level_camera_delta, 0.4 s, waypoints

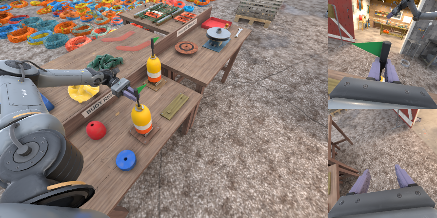R 492 411 56, 54 71 45, 64 0 -77, 70. L -142 549 487, 83 18 -52, -53 0 -85, 18. Base. Head 60 53. Camera 1578, 0 80 60, 100 0 0

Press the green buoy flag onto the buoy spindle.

L499511500500500500482 B500500500 E499500
